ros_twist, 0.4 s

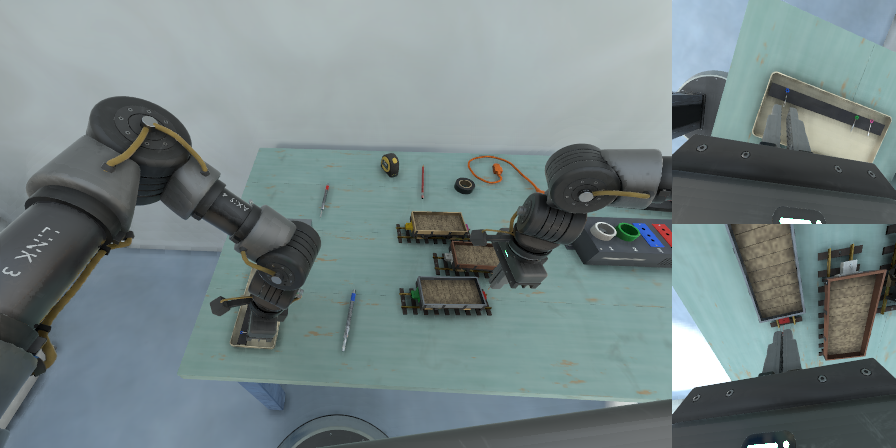R 397 -390 922, -1 0 -100, 99 -12 -1, 1. L 380 142 857, 2 38 -93, 100 -4 0, 9. Base. Head -6 50. Camera 127 -9 1485, 64 -7 -76, -11 -99 0

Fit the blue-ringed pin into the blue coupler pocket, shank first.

right_twist: {linear: {x: 0.001, y: 0.000, z: -0.045}, angular: {x: 0.00, y: -0.04, z: 0.00}}
right_gripper: {position: 0.004}
left_twist: {linear: {x: 0.002, y: 0.030, z: -0.032}, angular: {x: 0.00, y: 0.00, z: 0.00}}
left_gripper: {position: 0.010}
cmd_vel: {linear: {x: 0.000, y: 0.000}, angular: {z: 0.000}}
head: {pan: 0.00, tilt: 0.00}
